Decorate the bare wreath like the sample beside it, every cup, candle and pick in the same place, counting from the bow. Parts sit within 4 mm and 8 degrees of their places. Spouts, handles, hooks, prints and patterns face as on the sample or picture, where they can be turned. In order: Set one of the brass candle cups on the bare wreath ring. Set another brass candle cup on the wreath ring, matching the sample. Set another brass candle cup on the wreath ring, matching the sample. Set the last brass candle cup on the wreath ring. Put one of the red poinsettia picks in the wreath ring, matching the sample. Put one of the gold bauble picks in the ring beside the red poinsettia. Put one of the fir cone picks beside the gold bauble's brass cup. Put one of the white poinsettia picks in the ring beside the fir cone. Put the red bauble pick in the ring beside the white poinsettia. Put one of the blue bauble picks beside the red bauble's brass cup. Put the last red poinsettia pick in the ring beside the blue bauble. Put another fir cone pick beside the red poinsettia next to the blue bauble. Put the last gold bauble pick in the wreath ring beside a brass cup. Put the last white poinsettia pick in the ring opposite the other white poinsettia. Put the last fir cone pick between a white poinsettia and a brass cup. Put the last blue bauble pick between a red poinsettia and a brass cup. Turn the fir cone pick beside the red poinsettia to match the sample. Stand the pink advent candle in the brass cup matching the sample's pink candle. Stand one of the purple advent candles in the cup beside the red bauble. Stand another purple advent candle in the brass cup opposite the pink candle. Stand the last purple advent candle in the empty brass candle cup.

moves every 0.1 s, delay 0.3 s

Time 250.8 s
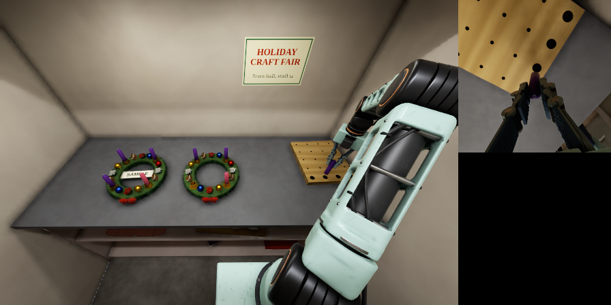C546 R617642375500600501575500434018e574527310

R447490496
R448491496
R448491495
R448491496500499501500
R448490496
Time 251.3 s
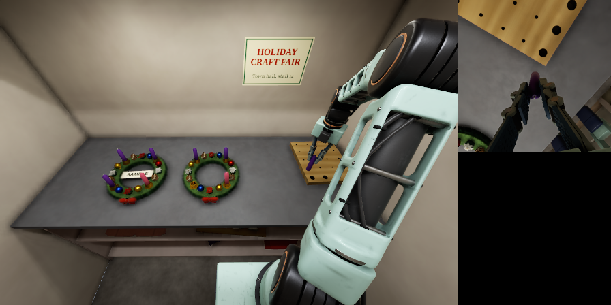C546 R590635373501600500576500435018e560517304

R448491496
R447491496
R447491496
R447490495499499500500
R448490495
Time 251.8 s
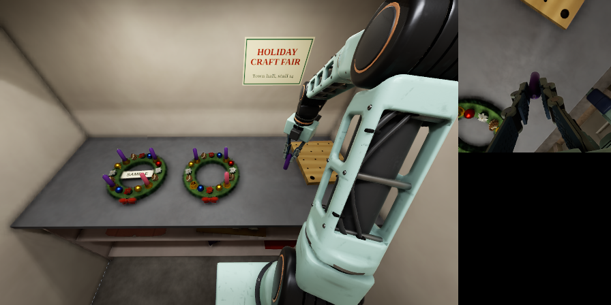C546 R561630371500600501576500435018e547511298

R448491496
R449491496500499501500
R448492496
R448493496
R447494496
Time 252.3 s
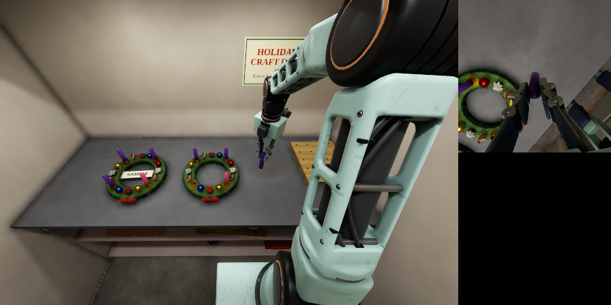C546 R532625368501600500577499436018e538508294

R447497495e489502505
R447499495500499501500
R448501496
R448503496
R448507495
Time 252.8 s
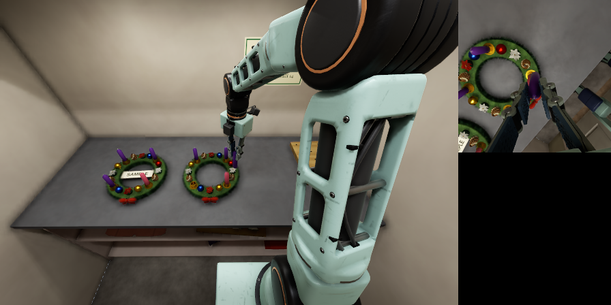C546 R503622366501600500577500436018e530509296

R447511495
R450514496
R453516496500499500500
R465513497
R476509498
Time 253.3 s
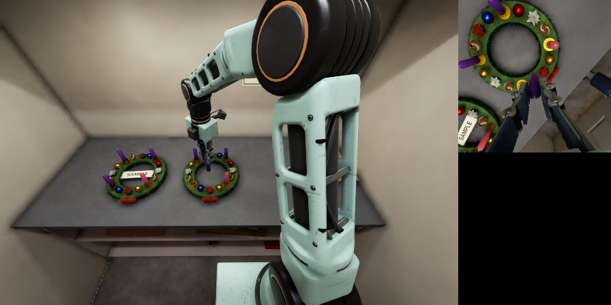C546 R475626363501600500578499437018e519514303

R488504499
hold
R500500500500500501500
hold
R501501500
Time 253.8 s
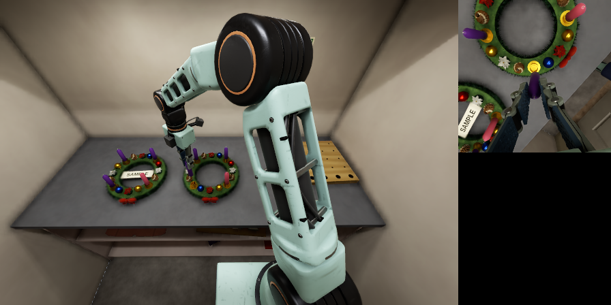C546 R461631362501600500578499438018e512518306

R501510501
R500521501
R500531501
R500535500
R500529500
